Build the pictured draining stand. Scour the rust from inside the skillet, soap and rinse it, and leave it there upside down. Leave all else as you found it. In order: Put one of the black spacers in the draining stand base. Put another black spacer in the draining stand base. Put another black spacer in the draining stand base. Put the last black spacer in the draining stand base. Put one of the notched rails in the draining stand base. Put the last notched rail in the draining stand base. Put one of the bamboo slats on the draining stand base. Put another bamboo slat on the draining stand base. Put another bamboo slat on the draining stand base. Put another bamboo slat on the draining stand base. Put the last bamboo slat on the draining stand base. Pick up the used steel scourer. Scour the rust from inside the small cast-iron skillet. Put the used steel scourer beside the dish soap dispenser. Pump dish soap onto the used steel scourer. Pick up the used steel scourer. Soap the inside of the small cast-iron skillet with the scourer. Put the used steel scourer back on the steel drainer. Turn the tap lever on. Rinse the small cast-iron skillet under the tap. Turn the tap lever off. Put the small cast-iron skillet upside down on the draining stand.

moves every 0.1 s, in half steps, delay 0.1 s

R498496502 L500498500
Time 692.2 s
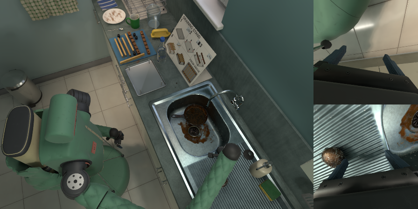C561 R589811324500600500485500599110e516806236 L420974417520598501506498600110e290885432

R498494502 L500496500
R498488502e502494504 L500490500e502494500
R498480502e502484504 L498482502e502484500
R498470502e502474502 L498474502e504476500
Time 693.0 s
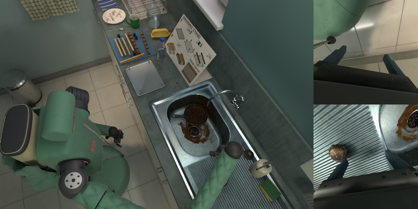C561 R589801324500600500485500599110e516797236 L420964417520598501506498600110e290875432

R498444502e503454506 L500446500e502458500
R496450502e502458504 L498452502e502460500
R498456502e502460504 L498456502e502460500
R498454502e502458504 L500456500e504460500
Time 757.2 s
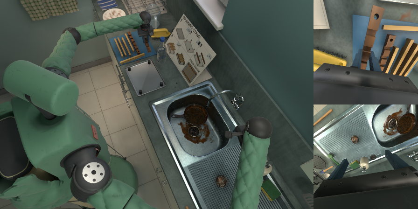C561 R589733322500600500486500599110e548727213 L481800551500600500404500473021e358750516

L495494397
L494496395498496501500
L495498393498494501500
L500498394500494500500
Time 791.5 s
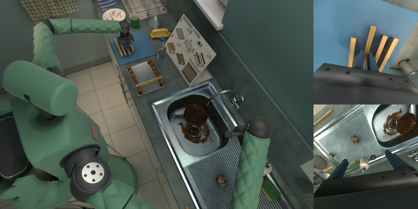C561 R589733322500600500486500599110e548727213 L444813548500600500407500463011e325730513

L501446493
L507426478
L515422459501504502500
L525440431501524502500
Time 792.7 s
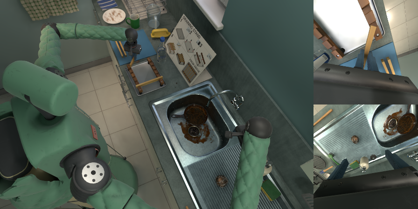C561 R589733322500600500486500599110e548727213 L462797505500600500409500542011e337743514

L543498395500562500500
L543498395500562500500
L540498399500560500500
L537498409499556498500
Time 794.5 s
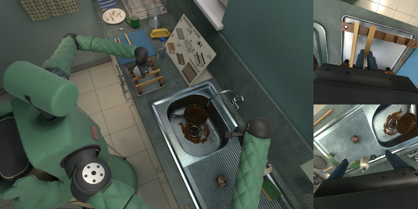C561 R589733322500600500486500599110e548727213 L477798471500600500460500591011e359759513

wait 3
L496514497
L495528496
L496524497
L497510499
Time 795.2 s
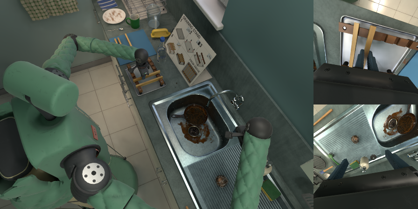C561 R589733322500600500486500599110e548727213 L477802470500600500460500591011e358760512

L496502502
hold
L496498505
hold
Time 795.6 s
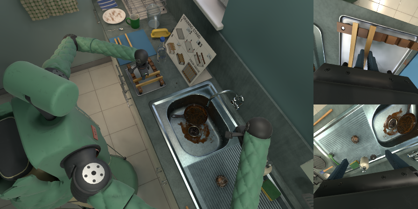C561 R589733322500600500486500599110e548727213 L476803471500600500460500591011e357760512

L498504501
L499508498502500499500
L499510498
L499508498
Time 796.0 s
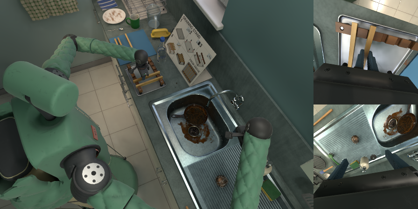C561 R589733322500600500486500599110e548727213 L476804471500600500460500592011e357761512

L500504500
L500500500
L503500501
L503500501
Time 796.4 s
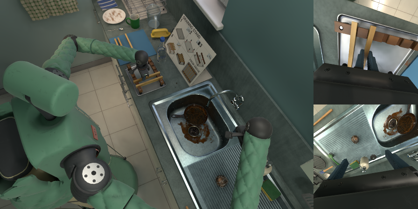C561 R589733322500600500486500599110e548727213 L477805471500600500460500592011e358761511

L500502500
L497502499
L496502500
hold
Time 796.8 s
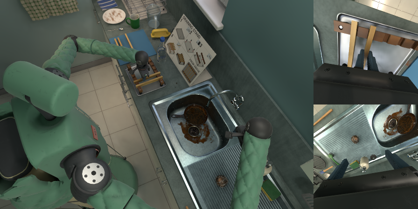C561 R589733322500600500486500599110e548727213 L477806471500600500460500592011e358761511

hold
hold
L497498499500500500511
hold
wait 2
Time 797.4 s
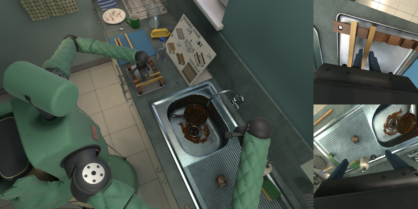C561 R589733322500600500486500599110e548727213 L477806471500600500460500592022e357761511

L497484499
L497460499
L497446511500494500500
L490446530500486500500
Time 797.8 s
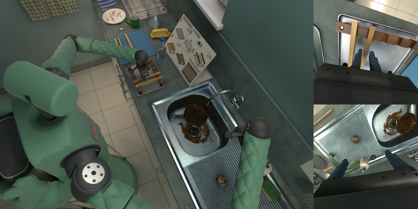C561 R589733322500600500486500599110e548727213 L477801471500600500460500591022e358759512

L481462555500472500500
L471486580500460500500
L467500598500452500500
L467504602500450500500
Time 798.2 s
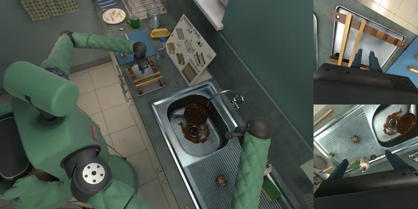C561 R589733322500600500486500599110e548727213 L473795484500600500439500580022e349751514

L467506602500450500500
L467506602502450499500
L466506600502448499500
L468504600502448499500
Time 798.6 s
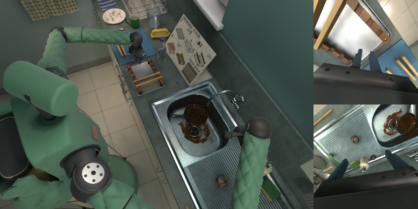C561 R589733322500600500486500599110e548727213 L466797506500600500415500552022e338743514

L466504600500448500500
L467504602500450500500
L467504602502450499500
L468504600502450499500
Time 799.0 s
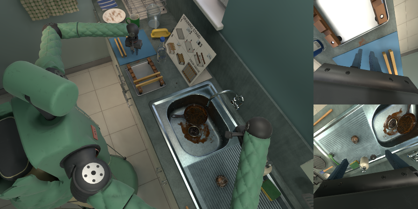C561 R589733322500600500486500599110e548727213 L459799528500600500401500517022e333737514

L467504598502448499500
L467504598500448500500
L470502591501454502500
L474502581503460501500e514512502
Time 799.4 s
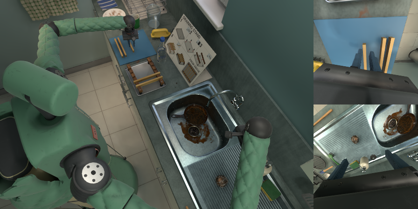C561 R589733322500600500486500599110e548727213 L453800550500600499402500479022e331735514

L481502555502472499500e513506503
L489498526502486499500e512512501
Le514514502
hold
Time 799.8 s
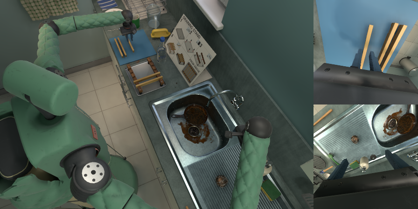C561 R589733322500600500486500599110e548727213 L449801560500600500407500463022e331734514

hold
hold
hold
hold
L500494496
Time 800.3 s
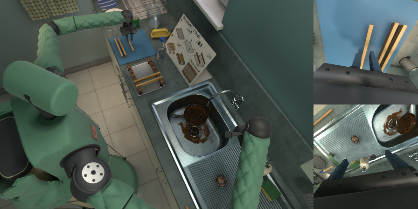C561 R589733322500600500486500599110e548727213 L449801560500600500407500463022e331734514

hold
hold
L498496496
hold
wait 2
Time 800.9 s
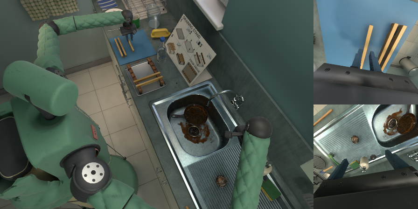C561 R589733322500600500486500599110e548727213 L450801559500600500407500463022e331734514

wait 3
L498518496
L498538496
L498542496
L499534498
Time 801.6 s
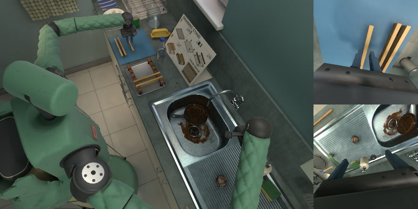C561 R589733322500600500486500599110e548727213 L449807559500600500407500463022e332737514

L499528498
L498526496
L498514496
hold
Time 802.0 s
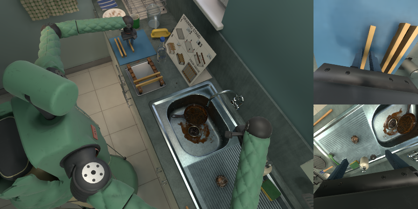C561 R589733322500600500486500599110e548727213 L450813559500600500407500463022e332739513

L499496498
L499496498500500500478
hold
hold
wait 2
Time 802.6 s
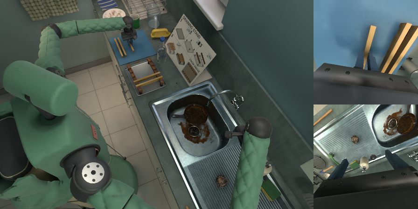C561 R589733322500600500486500599110e548727213 L450813559500600500407500463011e333739513

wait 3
L498472496
L501448493
L504426478
L509422457500504500500
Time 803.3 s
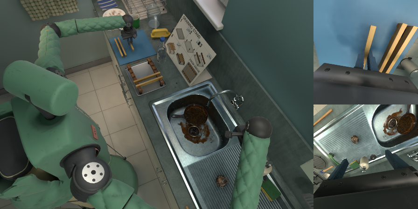C561 R589733322500600500486500599110e548727213 L450807559500600500407500463011e331736514

L519436432500522500500
L524464411500544500500
L527486399500558500500
L529496393498562501500
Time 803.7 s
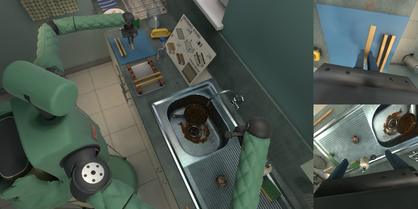C561 R589733322500600500486500599110e548727213 L454796543500600501401500484011e331734514

L530500391498564501500
L532498392500564500500
L531498390500564500500
L530498392500562500500
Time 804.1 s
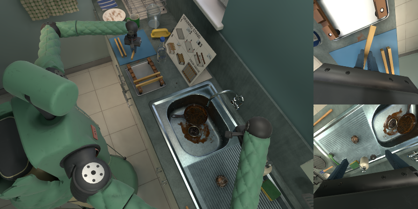C561 R589733322500600500486500599110e548727213 L461797521500600501405500531011e335739514

L530498392498562501500
L529498393498564501500
L530498391499564498500
L529500393499560498500
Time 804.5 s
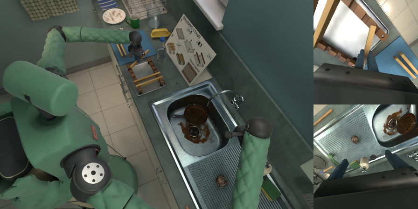C561 R589733322500600500486500599110e548727213 L468797498500600501429500571011e343748514

L526498406500554500500
L519498427500544500500
L510498459500524500500
L502496486498508501500
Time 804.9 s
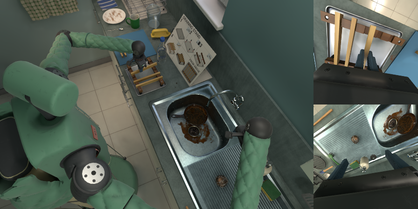C561 R589733322500600500486500599110e548727213 L473797480500600501459500591011e351754513

hold
L497498499
hold
hold
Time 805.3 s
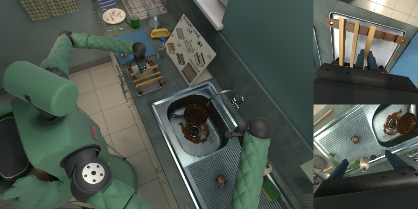C561 R589733322500600500486500599110e548727213 L473797480500600500460500592011e352755513

L498498501
L498500501
hold
hold
hold
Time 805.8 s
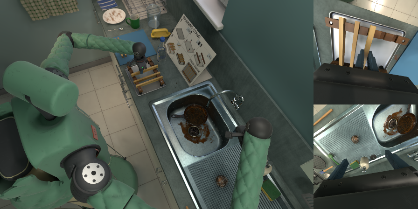C561 R589733322500600500486500599110e548727213 L473797480500600500460500592011e352755513

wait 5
L496514497
L494530496
L494526496
L497510499
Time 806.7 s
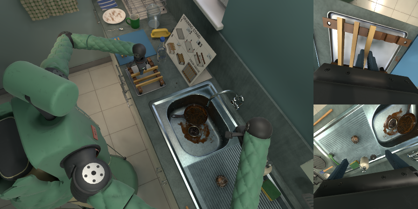C561 R589733322500600500486500599110e548727213 L473802480500600500460500592011e351756512

L498502501
L496500502
L495498503
L496498505
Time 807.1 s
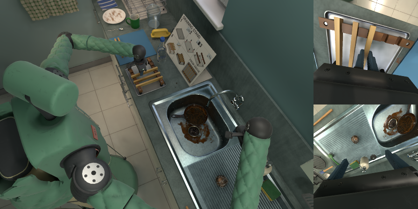C561 R589733322500600500486500599110e548727213 L472803480500600500460500592011e350756512

L498504501e510502502
L499508498
L499510498
L499506498
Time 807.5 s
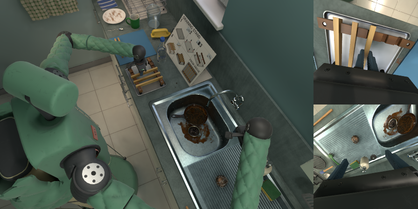C561 R589733322500600500486500599110e548727213 L472804480500600500460500592011e350755513

L500502500
L500500500
L503500501
L503502501
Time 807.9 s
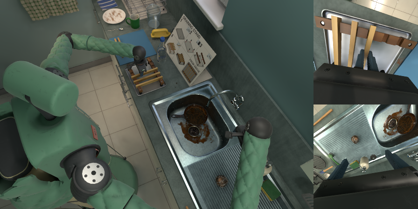C561 R589733322500600500486500599110e548727213 L473805480500600500460500592011e351756513

L500504500
L496502500
hold
L496500497
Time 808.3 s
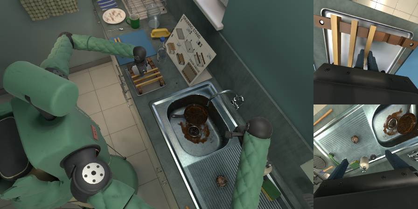C561 R589733322500600500486500599110e548727213 L473806480500600500460500592011e351756512

hold
hold
L497500499500500500510
L497500499500500500509
hold
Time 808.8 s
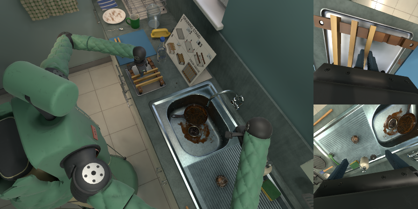C561 R589733322500600500486500599110e548727213 L473806480500600500460500592011e351756512

hold
L497494499
L497472499
L496450502
